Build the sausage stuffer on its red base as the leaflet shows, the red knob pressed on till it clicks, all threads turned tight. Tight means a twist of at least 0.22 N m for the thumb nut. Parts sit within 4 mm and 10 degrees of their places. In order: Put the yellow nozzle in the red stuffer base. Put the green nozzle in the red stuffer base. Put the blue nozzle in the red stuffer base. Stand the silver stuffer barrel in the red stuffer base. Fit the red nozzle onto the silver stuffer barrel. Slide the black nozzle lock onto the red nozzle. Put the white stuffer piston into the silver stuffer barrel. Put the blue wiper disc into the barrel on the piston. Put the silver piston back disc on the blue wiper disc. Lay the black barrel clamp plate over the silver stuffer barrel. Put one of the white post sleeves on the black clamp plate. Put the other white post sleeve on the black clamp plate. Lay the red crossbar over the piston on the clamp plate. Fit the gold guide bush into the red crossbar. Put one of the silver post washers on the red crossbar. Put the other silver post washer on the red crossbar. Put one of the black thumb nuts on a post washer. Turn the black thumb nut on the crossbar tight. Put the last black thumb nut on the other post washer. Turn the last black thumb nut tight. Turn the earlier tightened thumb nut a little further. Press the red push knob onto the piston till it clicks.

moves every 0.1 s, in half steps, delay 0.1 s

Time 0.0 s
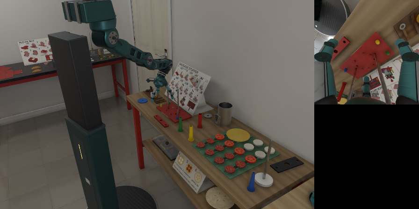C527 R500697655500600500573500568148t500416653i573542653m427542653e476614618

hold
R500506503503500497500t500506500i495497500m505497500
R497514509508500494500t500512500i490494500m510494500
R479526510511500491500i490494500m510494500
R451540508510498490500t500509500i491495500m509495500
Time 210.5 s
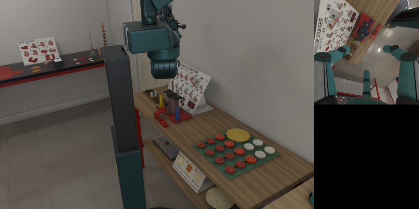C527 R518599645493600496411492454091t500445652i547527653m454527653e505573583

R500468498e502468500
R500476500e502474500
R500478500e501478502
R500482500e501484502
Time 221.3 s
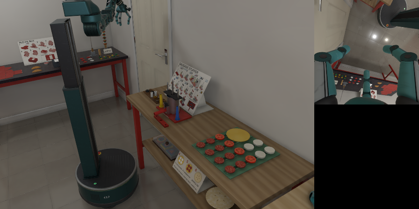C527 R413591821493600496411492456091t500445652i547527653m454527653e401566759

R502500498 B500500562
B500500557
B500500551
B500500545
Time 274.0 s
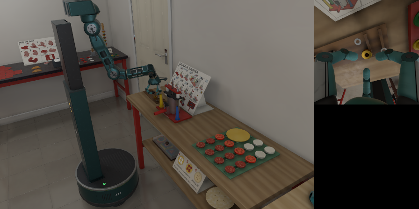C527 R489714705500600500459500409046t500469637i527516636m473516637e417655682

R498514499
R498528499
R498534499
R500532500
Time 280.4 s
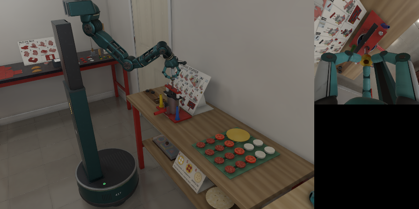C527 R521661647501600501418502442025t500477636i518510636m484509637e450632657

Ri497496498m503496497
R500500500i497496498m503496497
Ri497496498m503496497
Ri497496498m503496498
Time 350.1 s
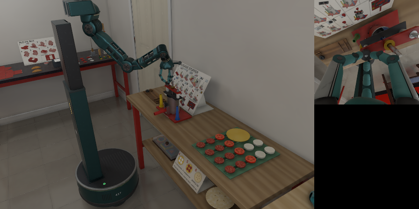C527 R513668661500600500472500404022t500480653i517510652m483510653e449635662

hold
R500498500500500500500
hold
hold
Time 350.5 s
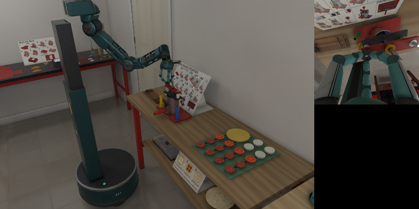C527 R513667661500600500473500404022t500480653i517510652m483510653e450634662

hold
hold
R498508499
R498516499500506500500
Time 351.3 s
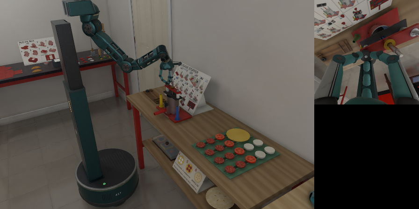C527 R513669661499600500428500431022t500480653i517510652m484509652e444640665

R502510501500608500500
R502508501498602499500
R502500501498564499500t500501500
R502494501498516499500
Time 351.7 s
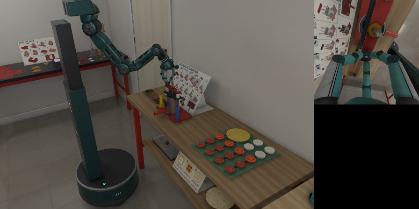C527 R513669661500600500401500488022t500480652i517510652m484509652e440644670

R502494501498458499500t500501500
R500496500500414500500
R499498497500396500500
R501498498501392498500t500499500
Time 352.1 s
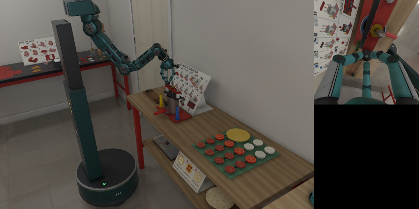C527 R513668661499600499413499451022t500481652i517510652m483510653e443641666

R502498501503392499500
R502500501502402501500
R502508501500438500500
R501516498500486500500
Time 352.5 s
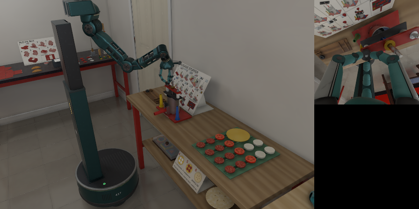C527 R513668662500600500473500404022t500480652i517510652m483510653e449635662

R498512499500544500500
R500510500500588500500
R502510501502606501500t500501500
R502510501500610500500
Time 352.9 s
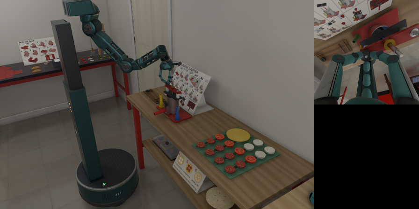C527 R513669661500600500436500423022t500480652i517510652m484509652e444640665

R501510503500610500500
R502508501498602499500
R502500501499566497500
R502494501499518497500
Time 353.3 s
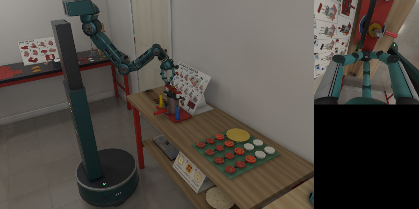C527 R513669661500600500400500490022t500481652i517510652m483510652e440644670

R502494501500460500500
R501496498500414500500
R499498497500396500500
R501498498501394498500
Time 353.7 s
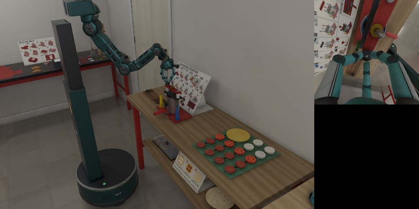C527 R513668661499600500419499442022t500481652i517510652m483510653e443641666

R503498499501394498500
R502500501500400500500
R502508501502438501500
R500514500502488501500
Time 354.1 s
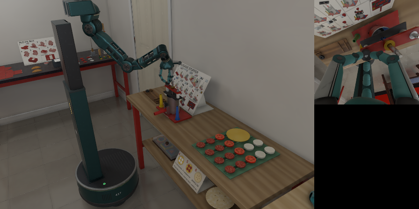C527 R513668662500600500470500405022t500481652i517510652m483510653e449635662

R498512499500544500500
R498510499500588500500
R500510500500606500500
R502510501499610502500
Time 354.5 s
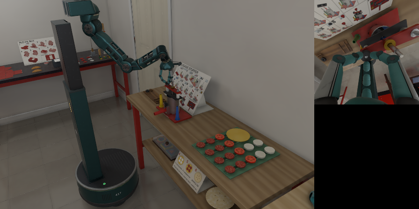C527 R513669661500600500428500430022t500481652i516509652m483510652e444640665

R502510501500610500500
R502508501500602500500
R502500501498566499500i501500501
R502494501498518499500
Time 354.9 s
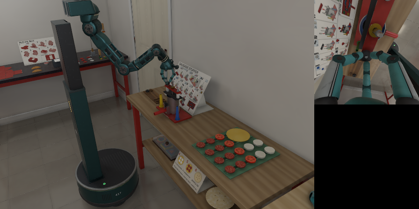C527 R513669661499600501401500487022t500481652i517510652m483510652e440644670

R500494500500460500500m501500500
R501494498500416500500
R499498497501396498500
R501498498501392498500i499500499
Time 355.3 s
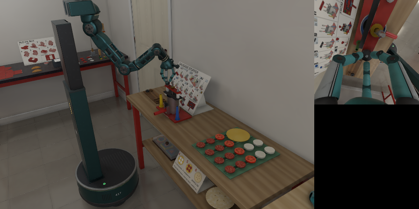C527 R513668662499600500413499451022t500481652i517510653m483510653e443641666

R503500499500394500500
R502500501500400500500
R502508501503438499500
R500514500502486501500
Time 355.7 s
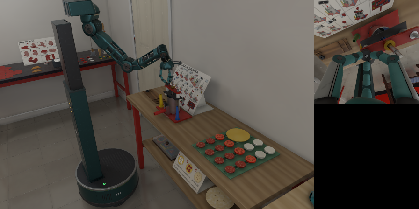C527 R513669662500600500472500404021t500481652i517510652m483510653e449635662

R498512499500542500500
R500510500500588500500
R502510501500608500500m499501501
R502510501500610500500i500500501
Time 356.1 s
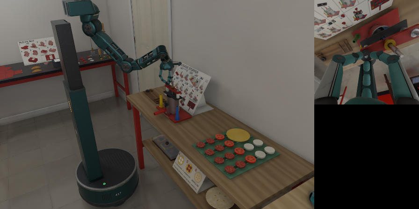C527 R513669661500600500436500423021t500481652i517510652m484509652e444640665

R502510501500610500500m498501501
R502508501498604499500
R502500501498566499500
R502494501498516499500
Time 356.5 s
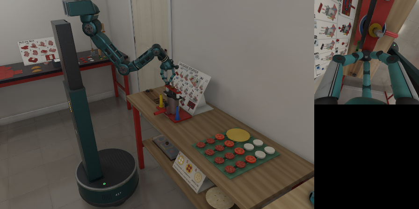C527 R513669661500600500400500491022t500481652i517510653m483510652e440644670

R503494499498460499500
R501496498500424500500
R501498498501442498500m501500500
hold
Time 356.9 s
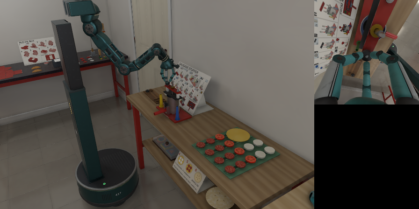C527 R513668661500600500410500457022t500481652i517510653m483510653e442642667

R500500500
hold
R499500502500492500500
R498500499500454500500
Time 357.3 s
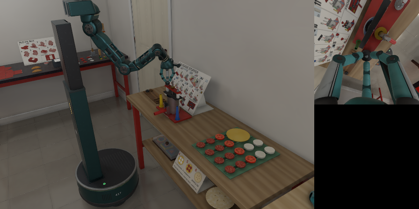C527 R513668662500600500413500451022t500481652i517510653m483510653e442642667

R498498499499416502500
R501498498500398500500
R503502499502402501500
R502508501502438501500
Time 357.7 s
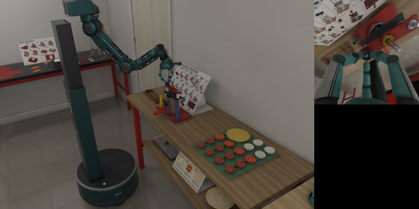C527 R513668661500600500464500407022t500481652i517510653m483510653e448636662

R500514500500488500500
R500512500500544500500
R500510500500588500500i500500499
R499510502500606500500
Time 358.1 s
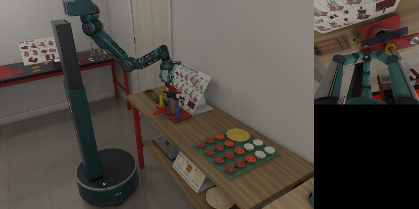C527 R513669661500600500443500418021t500481652i517510653m484509652e446638664

R501510503500610500500
R501510503500610500500m499501501
R502508501500602500500
R502500501498566499500
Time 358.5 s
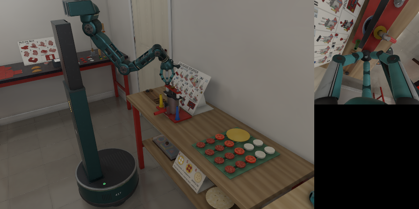C527 R513669661499600501403499474021t500481652i517510652m484509652e440644669

R502492501498518499500
R502492501498460499500
R501496498501416498500
R499500497501398498500
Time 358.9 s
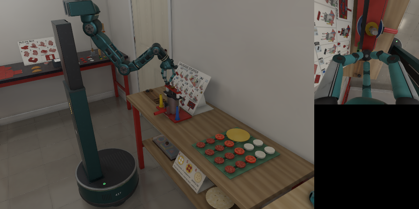C527 R513668662499600500405499470022t500481652i517510652m483510653e441643668

R501498498500392500500
R502498501500392500500
R502500501503400499500
R502508501502440501500
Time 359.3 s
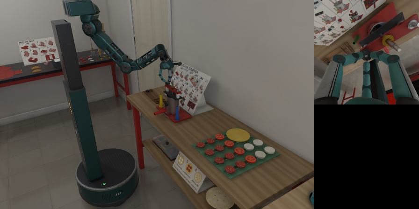C527 R513668662500600499456499410022t500481652i517510652m483510653e448636662

R501514498500486500500
R498512499500542500500
R498510499500588500500i500500501
R500510500500608500500
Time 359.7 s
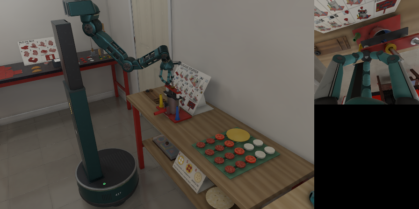C527 R513669661500600500443500418021t500481652i517510652m484509652e445638664

R502508501500610500500
R502510501500610500500
R502508501500604500500
R502500501500564500500
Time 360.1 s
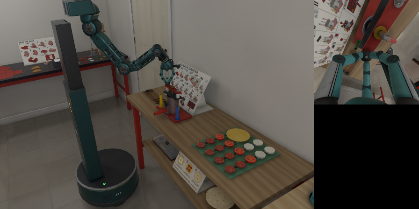C527 R513669661500600500403500475021t500481652i516509652m483510652e440644669

R502494501498516499500i501501501
R502492501498460499500
R500496500500416500500
R499498497501398498500
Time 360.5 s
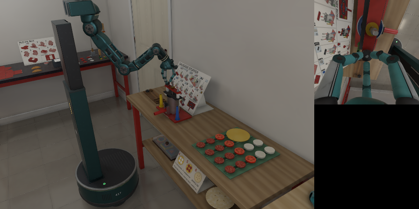C527 R513668662499600499405499470022t500481652i517510653m483510653e441643668

R499498497501394498500i500500499
R501500498502392501500
R503502499502400501500
R502508501502438501500
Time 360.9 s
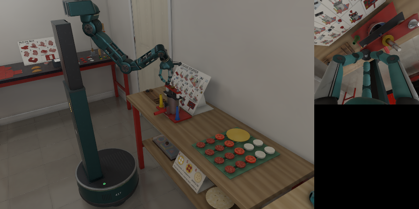C527 R513668661500600500456500410022t500481652i517510652m483510653e448636662

R500514500500486500500
R500510500500544500500
R500510500500588500500
R500510500500606500500
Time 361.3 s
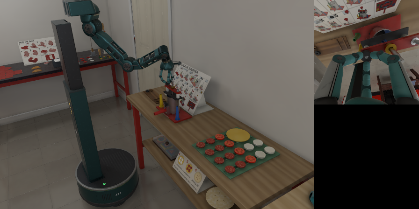C527 R513669661500600500451500413022t500481652i517510652m483510652e446638664

R500508500500610500500
R500508500499612502500t500499501i499500501
R502508501498604499500
R502500501498564499500
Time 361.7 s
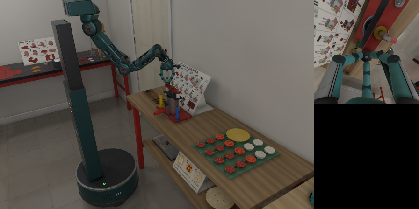C527 R513669661500600500401500483022t500481652i517510653m483510652e440644670

R500492500498516499500m501500500
R503494499500460500500
R501498498500416500500
R501498498500398500500t500501499
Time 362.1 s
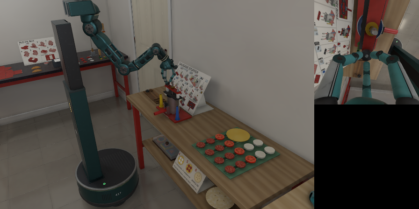C527 R513668662499600500408499461022t500480653i517510653m483510652e441643668

R500496500501394498500
R500498500501392498500
R503500499500400500500
R503500499502438501500
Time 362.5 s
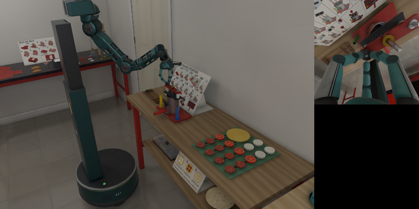C527 R513668661500600499456499410021t500481652i516510653m484510652e448636663

hold
hold
hold
hold
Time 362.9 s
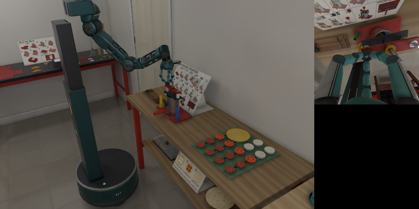C527 R513668661500600500473500404021t500481652i516510653m484510652e450634662

R500508500500500500500
R502516501500506500500
R500514500498544499500
R499510502500586500500i501501500
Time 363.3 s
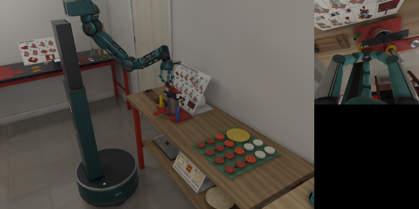C527 R513669661500600500460500408021t500481652i516509653m483510652e448636663

R499510502500604500500
R501510503500608500500m500500501
R501510503500610500500
R501508503500602500500t500500501
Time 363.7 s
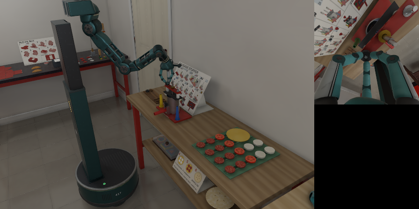C527 R513669661500600500410500456022t500481652i517510653m484509652e440643668

R504500502498564499500m499500501
R504492502498514499500
R502494501500458500500
R500496500500416500500
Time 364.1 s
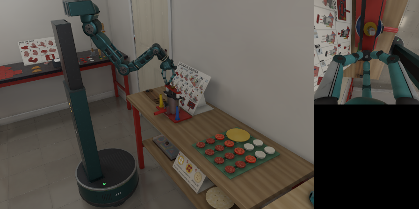C527 R513668662500600500401500486022t500481653i517510653m483510653e440643669

R499498497500396500500
R501498498500392500500
R500500500501392498500
R502502501503400499500
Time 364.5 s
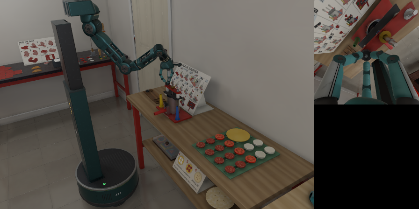C527 R513668661500600499440499420022t500481653i517510653m483510653e446638663

R502508501502438501500
R500514500500486500500
R498512499500544500500
R500510500500588500500t500500499
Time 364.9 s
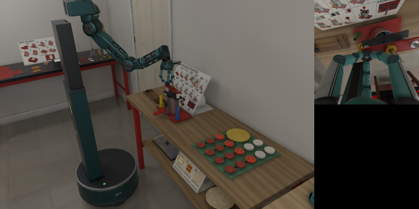C527 R513669661500600500460500408022t500480653i517510653m484509652e448636663

R500510500499606502500
R502510501500610500500
R502510501500610500500i499500500
R502508501499604497500t500501500
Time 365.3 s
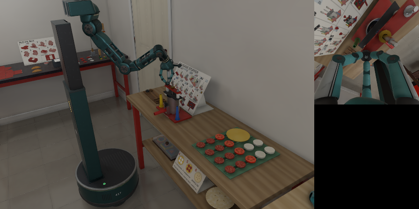C527 R513669661499600500411499455022t500480652i517510652m484509652e441643668

R502500501499566497500
R502492501498516499500
R502492501498460499500
R500496500500416500500
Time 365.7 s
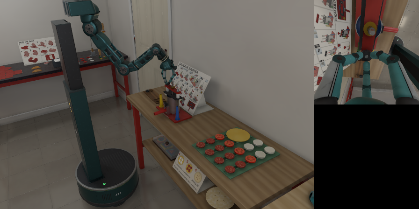C527 R513668662500600500403499478022t500481652i516510652m483510653e440644669

R499500497500398500500
R501498498501392498500
R503500499503392499500
R503502499502400501500
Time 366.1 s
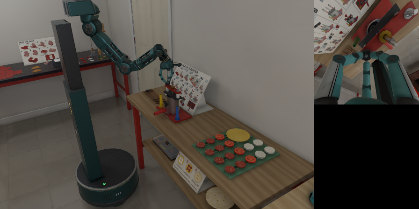C527 R513668661500600499440500420022t500481652i516509652m483510653e446638663

R502508501500438500500
R500514500500488500500
R498510499500544500500
R500510500500588500500
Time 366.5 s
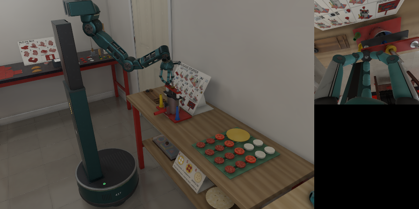C527 R513669661500600500467500405021t500481652i516509652m483510652e448636663

R501510503500606500500
R501510503500610500500i501500500
R502510501500610500500
R502508501500604500500
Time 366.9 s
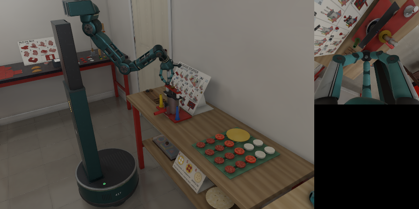C527 R513669661500600500411500455021t500481652i517510652m484509652e441643668

R502500501498566499500
R502492501498518499500
R503492499500460500500
R501496498500416500500
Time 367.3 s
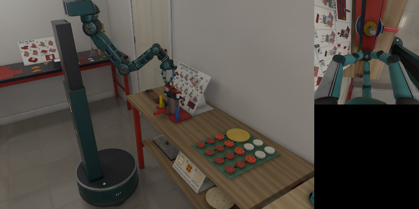C527 R513668662499600500401499486022t500481652i517510652m483510653e440643669

R499500497501396498500
R500498500501392498500
R500498500500394500500
R503502499500400500500
